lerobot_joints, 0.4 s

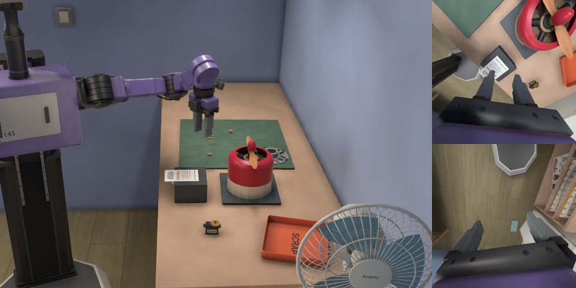R joints 152 53 62 116 -7 -121 98, 375 -199 1137, 0 0 -100, 0 100 0, 94. L joints 126 103 82 110 -13 -165 12, 338 523 1041, 0 0 -100, 95 33 0, 40. Torso joints 700. Base. Camera 1795 -113 1803, -81 38 -45, 41 91 3
{"right_j1.pos": 151.9, "right_j2.pos": 52.8, "right_j3.pos": 62.2, "right_j4.pos": 115.6, "right_j5.pos": -7.4, "right_j6.pos": -120.6, "right_j7.pos": 97.6, "right_grip.pos": 100, "left_j1.pos": 126.0, "left_j2.pos": 103.1, "left_j3.pos": 82.1, "left_j4.pos": 109.8, "left_j5.pos": -12.6, "left_j6.pos": -165.0, "left_j7.pos": 12.1, "left_grip.pos": 42, "t1.pos": 700.0, "forward.pos": 0.0, "left.pos": 0.0, "turn_left.pos": 0.0}

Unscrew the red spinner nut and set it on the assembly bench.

{"right_j1.pos": 152.1, "right_j2.pos": 52.7, "right_j3.pos": 62.3, "right_j4.pos": 115.7, "right_j5.pos": -7.3, "right_j6.pos": -120.5, "right_j7.pos": 97.8, "right_grip.pos": 100, "left_j1.pos": 125.7, "left_j2.pos": 103.3, "left_j3.pos": 82.5, "left_j4.pos": 109.7, "left_j5.pos": -12.5, "left_j6.pos": -165.1, "left_j7.pos": 11.9, "left_grip.pos": 42, "t1.pos": 700.0, "forward.pos": 123.2, "left.pos": 11.6, "turn_left.pos": 11.2}
